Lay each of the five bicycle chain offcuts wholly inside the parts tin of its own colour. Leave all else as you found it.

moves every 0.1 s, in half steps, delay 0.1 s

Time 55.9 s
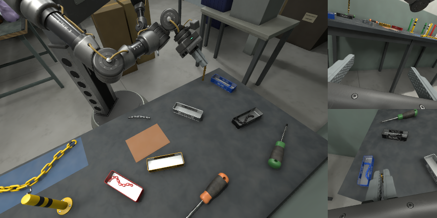C552 R539595379563564456443500418006e449576358 L470632462515507401401500485110e450585579

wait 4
R494498489500502500500
R488498475500506500500
R480496449500510500500
R471494427501514501500e480488458
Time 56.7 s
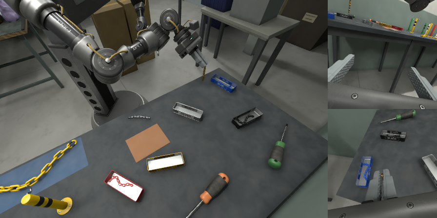C552 R538595375562564455441500419006e447575354 L470632462515507401401500485110e450585579

R461492406501516501500e473486445
R457492396500520500500
R454492387500522500500
R454490387500522500500
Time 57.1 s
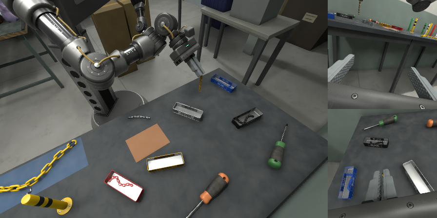C552 R530593356556565448432500427006e441573342 L470632462515507401401500485110e450585579

R454490387500522500500
R455490389500522500500
R454490387500522500500e459492459
R454492390499520501500
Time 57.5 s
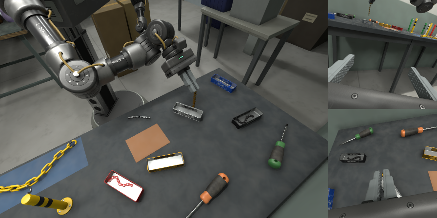C552 R521591333547565441421501438006e431572333 L470632462515507401401500485110e450585579

R454490387499520501500
R454492390500522500500
R455494391499522499500
R458500400500520500500e462516490
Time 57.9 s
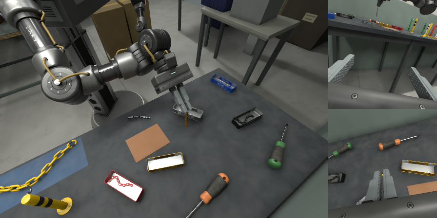C552 R512590310538565435413501450006e423573328 L470632462515507401401500485110e450585579

R461512414499516501500e465522499
R468526430500514500500e469526506
R477540452
R483552469500506500500
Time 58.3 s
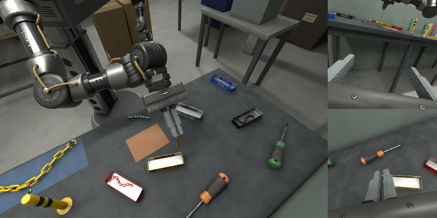C552 R505593294530566431408500460006e417579330 L470632462515507401401500485110e450585579

R486556486
R486558494
R479556496
R472552495
